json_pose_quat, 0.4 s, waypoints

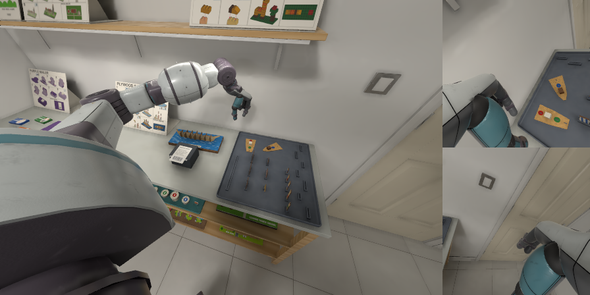R 648 -247 497, 0 0 -100, 100 0 0, 119, tips 21 -14 152, 30 130 154, 6 130 155. L 714 503 215, -8 1 -100, -100 6 8, 26, tips 21 -26 153, 22 -91 154, 9 -54 92. Base. Head 48 44. Camera 174 60 641, 49 53 -69, 74 -68 0
{"right": {"position": [0.648, -0.247, 0.497], "rotation": [0.000, -0.707, -0.707, -0.001], "gripper": 0.119, "thumb": [0.021, -0.014, 0.152], "index": [0.030, 0.130, 0.154], "middle": [0.006, 0.130, 0.155]}, "left": {"position": [0.714, 0.503, 0.215], "rotation": [0.025, 0.683, -0.729, -0.028], "gripper": 0.026, "thumb": [0.021, -0.026, 0.153], "index": [0.022, -0.091, 0.154], "middle": [0.009, -0.054, 0.092]}, "base": [0.000, 0.000, 0.000], "head": [0.829, 0.767]}

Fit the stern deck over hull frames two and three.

{"right": {"position": [0.648, -0.246, 0.496], "rotation": [0.001, -0.707, -0.707, -0.001]}, "left": {"position": [0.760, 0.460, 0.151], "rotation": [0.000, 0.833, -0.553, -0.012], "thumb": [0.022, -0.026, 0.153]}}
